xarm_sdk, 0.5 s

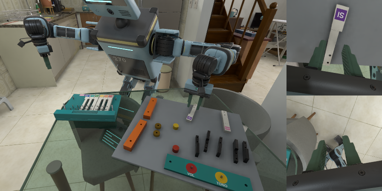R 419 -351 137, -1 0 -100, -47 -88 0, 32. L 326 480 58, -1 0 -100, -7 -100 0, 32. Base. Camera 940 481 479, -77 -33 -55, -41 91 2
right.set_servo_cartesian([419.1, -351.5, 136.7, 179.8, 0.2, -28.1])
right.set_gripper_position(247)
left.set_servo_cartesian([326.4, 480.4, 57.7, 179.8, 0.6, -4.0])
left.set_gripper_position(244)
base.move(0.0, 0.0, 0.0)

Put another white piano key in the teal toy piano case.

right.set_servo_cartesian([419.2, -351.5, 136.4, 179.8, 0.3, -28.1])
left.set_servo_cartesian([325.8, 483.1, 44.2, 179.8, 0.6, -4.3])
base.move(0.1, 0.1, 0.0)
